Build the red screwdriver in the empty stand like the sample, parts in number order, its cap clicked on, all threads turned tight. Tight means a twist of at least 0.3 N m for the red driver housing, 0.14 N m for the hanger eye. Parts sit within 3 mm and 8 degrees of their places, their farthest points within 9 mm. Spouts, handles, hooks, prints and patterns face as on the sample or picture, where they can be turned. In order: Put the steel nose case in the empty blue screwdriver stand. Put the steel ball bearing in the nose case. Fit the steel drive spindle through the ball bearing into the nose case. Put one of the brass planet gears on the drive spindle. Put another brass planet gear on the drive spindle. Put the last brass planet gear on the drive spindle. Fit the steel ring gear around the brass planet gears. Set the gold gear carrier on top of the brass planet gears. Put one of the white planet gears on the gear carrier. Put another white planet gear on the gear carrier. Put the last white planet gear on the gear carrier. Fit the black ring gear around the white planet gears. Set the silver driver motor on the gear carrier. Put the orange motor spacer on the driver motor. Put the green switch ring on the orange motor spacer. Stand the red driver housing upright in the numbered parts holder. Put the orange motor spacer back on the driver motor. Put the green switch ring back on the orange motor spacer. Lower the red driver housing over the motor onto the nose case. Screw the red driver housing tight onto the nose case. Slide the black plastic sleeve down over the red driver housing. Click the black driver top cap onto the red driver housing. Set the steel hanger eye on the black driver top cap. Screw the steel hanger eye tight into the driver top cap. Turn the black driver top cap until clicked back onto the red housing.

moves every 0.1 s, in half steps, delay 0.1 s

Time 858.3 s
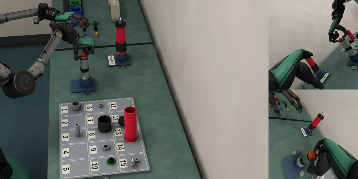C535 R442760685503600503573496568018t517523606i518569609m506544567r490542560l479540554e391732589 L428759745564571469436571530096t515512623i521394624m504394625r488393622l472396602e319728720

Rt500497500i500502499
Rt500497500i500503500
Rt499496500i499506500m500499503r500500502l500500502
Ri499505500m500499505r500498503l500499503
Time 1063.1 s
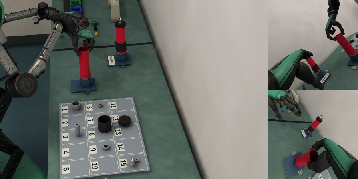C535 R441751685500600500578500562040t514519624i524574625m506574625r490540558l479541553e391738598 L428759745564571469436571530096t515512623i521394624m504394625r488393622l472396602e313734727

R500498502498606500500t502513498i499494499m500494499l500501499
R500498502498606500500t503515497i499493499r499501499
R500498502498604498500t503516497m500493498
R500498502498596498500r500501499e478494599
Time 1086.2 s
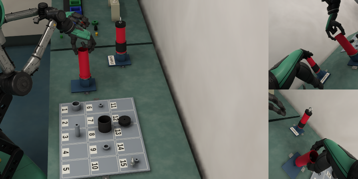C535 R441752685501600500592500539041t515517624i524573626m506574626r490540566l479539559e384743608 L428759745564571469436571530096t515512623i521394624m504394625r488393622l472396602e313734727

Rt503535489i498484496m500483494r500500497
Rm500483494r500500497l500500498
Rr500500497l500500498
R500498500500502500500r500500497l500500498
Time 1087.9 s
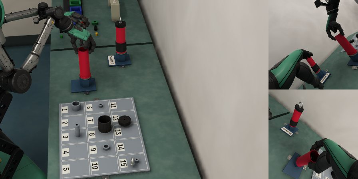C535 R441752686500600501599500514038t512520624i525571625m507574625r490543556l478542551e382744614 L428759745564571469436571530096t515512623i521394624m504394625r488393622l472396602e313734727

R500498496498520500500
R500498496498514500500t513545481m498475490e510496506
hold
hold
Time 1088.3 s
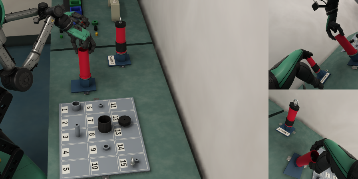C535 R441752686500600500600500505037t509521624i526570625m506575625r490543556l478542551e383743616 L428759745564571469436571530096t515512623i521394624m504394625r488393622l472396602e313734727

Rt515545481i495480494
R500498494500504500500
R502498494500508500500e506498500
R502498494500514500500e512496502
R500498494500516500500t514545480e516496501
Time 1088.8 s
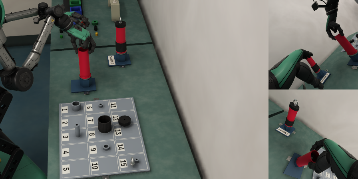C535 R441752686500600500600500504037t511521624i524570625m506575625r490543556l478542551e383743615 L428760745564571469436571530096t515512623i521394624m504394625r488393622l472396602e313734727

R500498492500516500500
hold
R500498492498508500500
Rt516545480i496479493m499474490
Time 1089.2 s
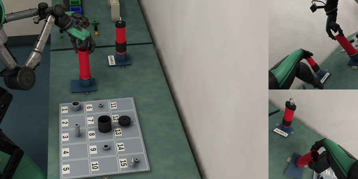C535 R441752686500600501600500497037t511521624i524570625m506575625r490543556l478542551e385742616 L428760746564571469436571530096t515512623i521394624m504394625r488393622l472396602e313734727

hold
R502498490500504500500t513535488i497484495m500480493
R502498490500494500500t505513498i499495499m500493498
R500498492500484500500t499500500i500501500m500501500e509496478
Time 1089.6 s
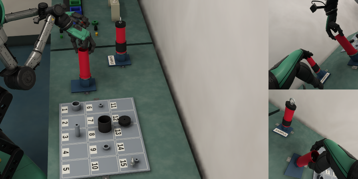C535 R441752686500600500600500498037t511521624i524570625m506575625r490543556l478542551e385742616 L428760745564571469436571530096t515512623i521394624m504394625r488393622l472396602e313734727

R500498492500482500500t499499500i500501500m499501500
R500498494500482500500t499499500i500502500m499502500
R500498498500486500500t500499499m500502500
R500498500498490500500t500495499i499505500m500505500r500499501l500499501
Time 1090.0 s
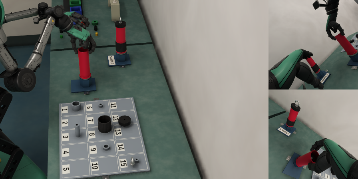C535 R441751685501600501599499510042t511518624i525572625m506577626r490543556l478542551e387742611 L428759745564571469436571530096t515512623i521394624m504394625r488393622l472396602e313734727

R500500500500494500500t502490500i499511500m500509500r500499502l500500503
Rt503493501i499510500m500506500r500498506l500499504
Rt503498501i499504500m500501500r500499504l501498506
Rm501497500r500497504
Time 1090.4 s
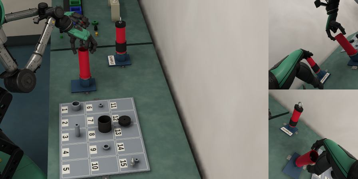C535 R441751685501600500599499515060t513509624i524583625m506585626r490542559l478541554e387742610 L428759745564571469436571530096t515512623i521394624m504394625r488393622l472396602e313734727

Rt501502500r500498504l500500502
Rl500500502
R500496500t500497500i500503500m500503500
R500478500t500496500i500504500m500504500r500501501
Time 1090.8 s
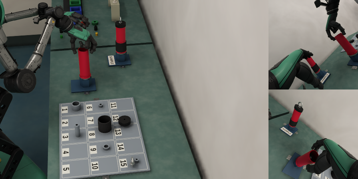C535 R441751685501600500599499515057t515511624i523583625m507583626r490539564l478540558e387742610 L428759745564571469436571530096t515512623i521394624m504394625r488393622l472396602e313734727

R500458498r500501501l501499501
R503444486502500502500r500501501
R511446466506500502500
R522470433514500501500
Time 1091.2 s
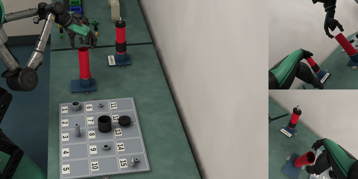C535 R441744684500600501599500515064t515507624i523586625m507586626r490540565l479539560e389741612 L428759745564571469436571530096t515512623i521394624m504394625r488393622l472396602e313734727

R528500405520500503500
R532524391524500505500
R532532391524500503500
R532536393524500503500
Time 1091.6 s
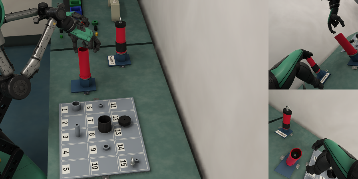C535 R446743668498599514599500515064t515507624i523586625m507586626r490540566l479539560e382742598 L428759745564571469436571530096t515512623i521394624m504394625r488393622l472396602e313734727

R532538393524500503500
R532540393522502503500
R534540393522502503500
R534540393522502503500
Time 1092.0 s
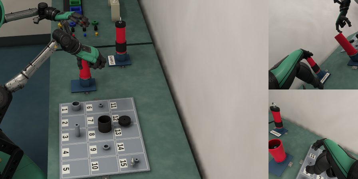C535 R453750646496595531599500515064t515507624i523586625m507586626r490540566l479539560e367741584 L428759745564571469436571530096t515512623i521394624m504394625r488393622l472396602e313734727

R534540391524502503500
R532540393524500503500
R532542395524500503500
R532544397522500503500
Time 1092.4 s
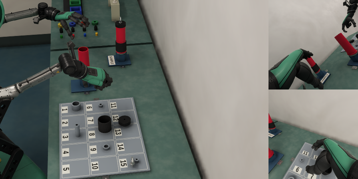C535 R459759625493588546599500515064t515507624i523586625m507586626r490540566l479539560e359738578 L428759745564571469436571530096t515512623i521394624m504394625r488393622l472396602e313734727

R530548399520502503500
R529554407520502503500
R525558419518500503500
R516554447512500502500
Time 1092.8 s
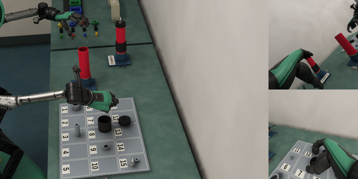C535 R466768604492580559599500514064t515507624i523586625m507586626r490540566l479539560e362736575 L428759745564571469436571530096t515512623i521394624m504394625r488393622l472396602e313734727

R507546474
R502528492
hold
hold
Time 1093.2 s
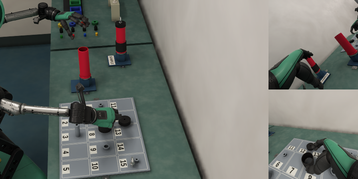C535 R468777597491576564599500514064t515507624i523586625m507586626r490540566l479539560e366736576 L428759745564571469436571530096t515512623i521394624m504394625r488393622l472396602e313734727

hold
hold
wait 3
R502512506
R502524512
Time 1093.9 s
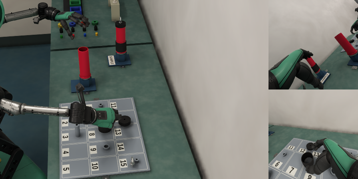C535 R468778597491577564599500514064t515507624i523586625m507586626r490540566l479539560e366736576 L428759745564571469436571530096t515512623i521394624m504394625r488393622l472396602e313734727

R501532520
R499534526
R497532524
R497526518
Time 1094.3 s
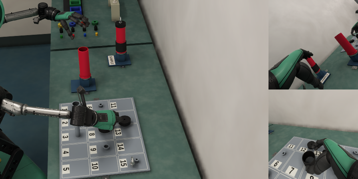C535 R468784601491577564599500514064t515507624i523586625m507586626r490540566l479539560e367738578 L428759745564571469436571530096t515512623i521394624m504394625r488393622l472396602e313734727

R498514510
R498506504
hold
hold
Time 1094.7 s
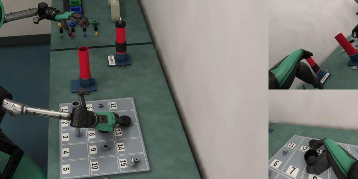C535 R468787603491577564599500514064t515507624i523586625m507586626r490540566l479539560e367739580 L428759745564571469436571530096t515512623i521394624m504394625r488393622l472396602e313734727

Rt500503500i500497500m500497500
Rt500505500i500495500m500495500
Ri500495500m500495500
Rt500504500i500495500m500495500
Rt500504500i500495500m500494500
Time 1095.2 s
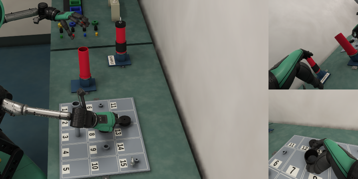C535 R468787603491577564599500514055t515511624i523581625m507581626r490540566l479539560e366739580 L428759745564571469436571530096t515512623i521394624m504394625r488393622l472396602e313734727

Rt500504500i500495500m500494500
Rt500499500i500495500m500499500
Rt501509499m500496498l500500499
Rt502528495i499490498m499488496r500500498l500500498
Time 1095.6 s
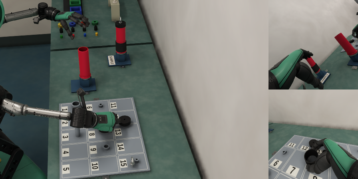C535 R468787603491577564599500514051t515511625i524577625m507578626r490540566l479539560e366739580 L428759745564571469436571530096t515512623i521394624m504394625r488393622l472396602e313734727

Rt504543488i498482496m499481494r500500497l500500497
Rt504545485i498479495m499479493r500500497l501500497
Rt504545484i498476494m499476492r500500497
Rr500500497l501501497
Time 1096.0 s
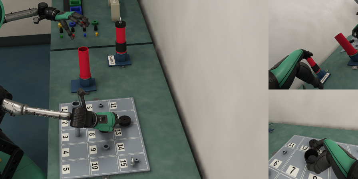C535 R468787603491577564599500514047t515516624i523577625m506577625r490540563l479539557e366739580 L428759745564571469436571530096t515512623i521394624m504394625r488393622l472396602e313734727

Rr500500497
Rr500500497l500500498
R500496500r500501497l500500498
R500482500
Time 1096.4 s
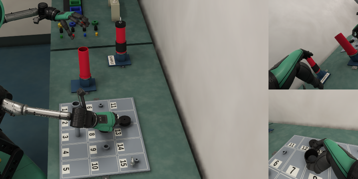C535 R468787603491577564599500514046t515515625i523577625m505576625r491540559l479540554e366739580 L428759745564571469436571530096t515512623i521394624m504394625r488393622l472396602e313734727

R500464502
R497440514500498500500t503545484r499501499l500501499
R489424530500494500500
R482418553500490500500
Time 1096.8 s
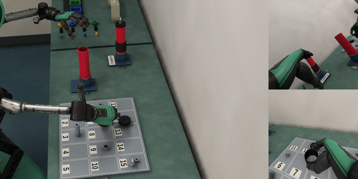C535 R467778605491577563599500515046t515515625i523577625m505576625r490541557l479540552e365738578 L428759745564571469436571530096t515512623i521394624m504394625r488393622l472396602e313734727

R479422571500488500500r500501499l500501499
R475430583500486500500
R471438589498484500500
R469444593498482500500
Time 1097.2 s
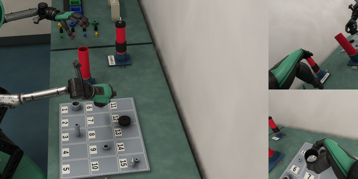C535 R462763620486577562597499524046t515515625i523577625m505577625r490542556l478542551e363737577 L428759745564571469436571530096t515512623i521394624m504394625r488393622l472396602e313734727

R470446595500482500500
R472448595502482500500e521506515
R472448595502482500500e527506517
R472448595500482500500e533506515
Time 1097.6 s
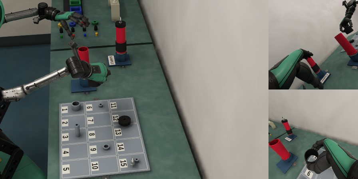C535 R456752639478578559593500535046t515515625i523577625m505577625r490542556l478542551e366738578 L428759745564571469436571530096t515512623i521394624m504394625r488393622l472396602e313734727

R470450595500482500500
R470450595502482500500t502545484m501477493r500501500
R469450593502482502500
R471450593502482502500
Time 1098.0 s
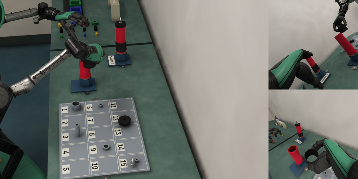C535 R450742659471578556588499547046t513516624i523577625m506577625r490543556l478542551e373739582 L428759745564571469436571530096t515512623i521394624m504394625r488393622l472396602e313734727

R472454595502484500500
R470466595502484500500
R471480589502484502500t507544484m499475492
R480504563502488502500
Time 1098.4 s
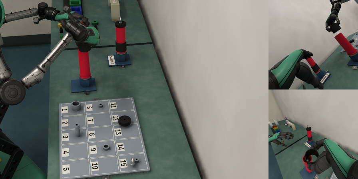C535 R443734678464577552582500558046t511516624i524577625m507578626r490543556l478542551e384738588 L428759745564571469436571530096t515512623i521394624m504394625r488393622l472396602e313734727

R491520532502494500500
R496520510
R498508500
Rt508545484i497476494
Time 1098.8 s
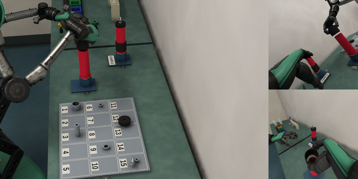C535 R441736684461577551579499561046t512516624i524577625m508577626r490543556l478542551e387739592 L428759745564571469436571530096t515512623i521394624m504394625r488393622l472396602e313734727

hold
hold
R500500500
hold
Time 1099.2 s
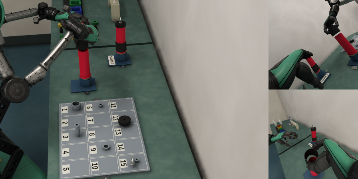C535 R441737684461577551579499561046t515515625i524577625m508577626r490543556l478542551e386739592 L428759745564571469436571530096t515512623i521394624m504394625r488393622l472396602e313734727

hold
R500502498498500500500
R502504498494500498500
R504506498494500496500
R504508498494500496500
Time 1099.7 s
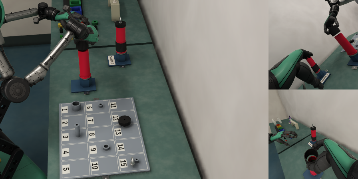C535 R442737684462578549579500561046t515515625i524577625m508577626r490543556l478542551e387739592 L428759745564571469436571530096t515512623i521394624m504394625r488393622l472396602e313734727

hold
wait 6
R498500500
hold
R498502500
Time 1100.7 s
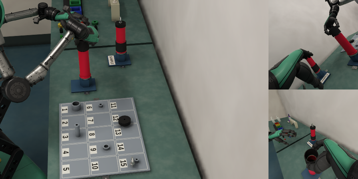C535 R442738684463580548579500561046t515515625i524577625m508577626r490543556l478542551e387738591 L428759745564571469436571530096t515512623i521394624m504394625r488393622l472396602e313734727

R500506500
R500508500
R500506500
R500504500
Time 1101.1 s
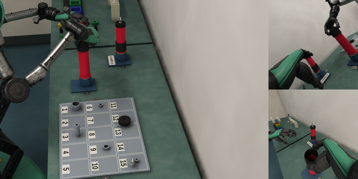C535 R442739684463580548579500561046t515515625i524577625m508577626r490543556l478542551e387739591 L428759745564571469436571530096t515512623i521394624m504394625r488393622l472396602e313734727

hold
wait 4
R500510500
R500520500
R498526500
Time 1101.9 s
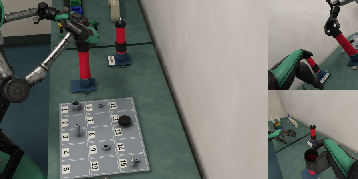C535 R442740684463580548579500561046t516515625i524577625m508577626r490543556l478542551e386739591 L428759745564571469436571530096t515512623i521394624m504394625r488393622l472396602e313734727

R498528500
R498524500
hold
Rt502546483m497478492
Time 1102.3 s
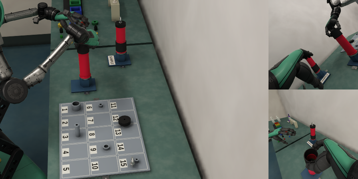C535 R442742684464579549579499561046t518515625i524577625m508576625r490543556l478542551e385739591 L427759745564571469436571530096t515512623i521394624m504394625r488393622l472396602e313734727

hold
hold
hold
hold
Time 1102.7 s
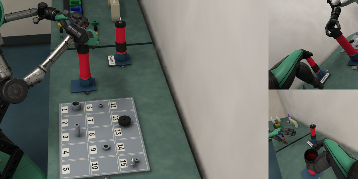C535 R442742684464579549579499561046t518515625i524577625m506576625r490543556l478542551e385739591 L427759745564570469436571530096t515512623i521394624m504394625r488393622l472396602e313734727

Rt500545483m500478493
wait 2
R498528500
R498540500
R498548500e482508505
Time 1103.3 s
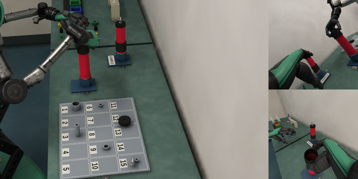C535 R442744684464579549579499561046t518515624i524577625m507576625r490543556l478542551e385739591 L427759745564570469436571530096t515512623i521394624m504394625r488393622l472396602e313734727

R498544500
R498534500t499545483
hold
hold
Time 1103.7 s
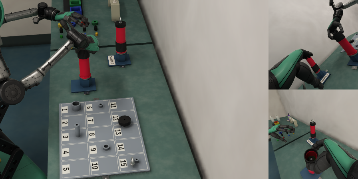C535 R442749684464579549579499561046t516515624i524577625m507576625r490543556l478542551e382740591 L427759745564570469436571530096t515512623i521394624m504394625r488393622l472396602e313734727

hold
R500524500
R500538500
R500548500
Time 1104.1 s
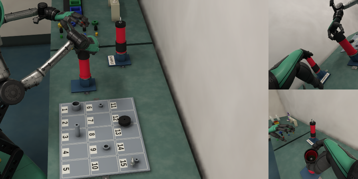C535 R442750684464579549579499561046t516515624i524576625m507576625r490543556l478542551e382740591 L427759745564570469436571530096t515512623i521394624m504394625r488393622l472396602e313734727

R498552500
R498552500
R498548498
R498536500
